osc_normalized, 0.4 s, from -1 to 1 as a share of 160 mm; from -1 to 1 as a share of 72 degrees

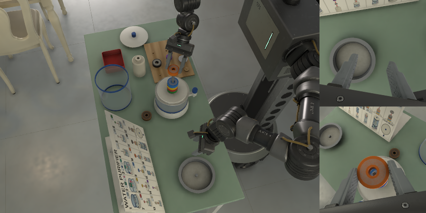R 498 8 1025, 39 51 -76, 79 -61 0, 50. L 497 347 942, 32 -13 -94, -38 -92 0, 50. Camera 750 748 2077, -12 -47 -87, -97 25 0

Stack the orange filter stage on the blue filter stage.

[-0.008, -0.001, -0.068, 0.000, 0.000, 0.000, 0.29, 0.000, 0.000, 0.000, 0.000, 0.000, 0.000, 0.08]
